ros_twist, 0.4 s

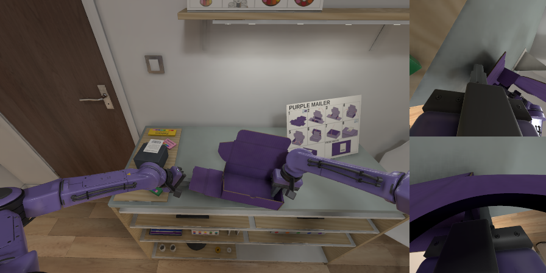R 565 -172 842, -1 11 -99, 7 -99 -11, 13. L 528 190 844, 51 -49 -71, 51 -49 71, 0. Base. Head 14 41. Camera 132 21 1466, 74 19 -65, 24 -97 0

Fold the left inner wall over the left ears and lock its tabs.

right_twist: {linear: {x: 0.002, y: 0.003, z: 0.000}, angular: {x: -0.19, y: -0.03, z: 0.00}}
right_gripper: {position: 0.004}
left_twist: {linear: {x: 0.006, y: -0.029, z: 0.051}, angular: {x: -0.14, y: -0.11, z: -0.62}}
left_gripper: {position: 0.015}
cmd_vel: {linear: {x: 0.000, y: 0.000}, angular: {z: 0.000}}
head: {pan: 0.00, tilt: 0.00}
